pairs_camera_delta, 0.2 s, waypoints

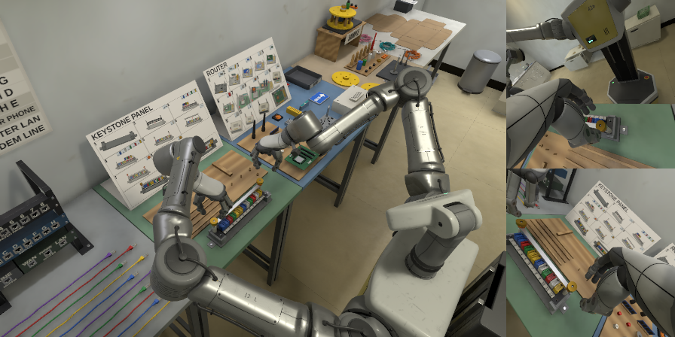R 46 -8 1210, -5 71 71, -94 -27 20, 40, tips 14 22 134, 26 78 136, 7 79 135, -11 44 71. L -127 137 1066, -5 71 71, -100 -7 0, 40, tips 14 -23 134, 25 -79 136, 7 -78 135, -11 -43 71. Base. Camera 995, 5 -71 -71

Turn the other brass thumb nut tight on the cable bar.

R: position x=+27 y=-29 z=+3 rotation rx=-0.3 ry=+3.1 rz=+3.1 grip=+1 thumb thumb_x=+0 thumb_y=+0 thumb_z=+0 index index_x=+0 index_y=+0 index_z=+0 middle middle_x=+0 middle_y=+0 middle_z=+0 ring ring_x=+0 ring_y=+0 ring_z=+0 | L: position x=-7 y=+2 z=-18 rotation rx=+0.3 ry=-6.0 rz=-6.0 grip=-1 thumb thumb_x=+0 thumb_y=+1 thumb_z=+0 index index_x=+0 index_y=+0 index_z=-1 middle middle_x=+0 middle_y=+0 middle_z=+0 ring ring_x=+0 ring_y=+0 ring_z=+0
